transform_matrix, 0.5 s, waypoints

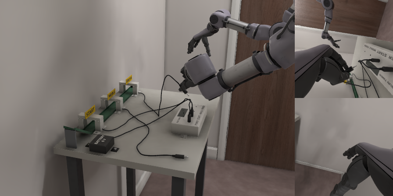R 584 -215 134, 0 0 -100, 100 0 0, 96, tips 15 -12 123, 26 105 124, 5 106 125, -16 106 122, -40 102 103. L 343 379 162, 70 -15 -70, 0 98 -21, 6, tips 15 -37 124, 21 -59 126, 5 -56 125, -12 -43 55, -28 -40 51. Base. Camera -185 1342 556, 54 -76 -37, -81 -58 0
right matrix: 0.000 1.000 -0.001 0.584 1.000 0.000 0.000 -0.215 0.000 -0.001 -1.000 0.134; gripper: 0.096; thumb: 0.015 -0.012 0.123; index: 0.026 0.105 0.124; middle: 0.005 0.106 0.125; ring: -0.016 0.106 0.122; little: -0.040 0.102 0.103
left matrix: -0.715 0.001 0.699 0.343 -0.147 0.978 -0.151 0.379 -0.683 -0.211 -0.699 0.162; gripper: 0.006; thumb: 0.015 -0.037 0.124; index: 0.021 -0.059 0.126; middle: 0.005 -0.056 0.125; ring: -0.012 -0.043 0.055; little: -0.028 -0.040 0.051
base: 0.000 0.000 0.000

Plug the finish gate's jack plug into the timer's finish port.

right matrix: 0.000 1.000 -0.001 0.584 1.000 0.000 0.001 -0.215 0.001 -0.001 -1.000 0.133
left matrix: -0.205 -0.105 0.973 0.335 -0.066 0.993 0.093 0.274 -0.977 -0.045 -0.210 0.147; gripper: 0.000; thumb: 0.017 -0.053 0.118; index: 0.020 -0.050 0.123; middle: 0.005 -0.048 0.122; ring: -0.012 -0.042 0.056; little: -0.027 -0.039 0.051
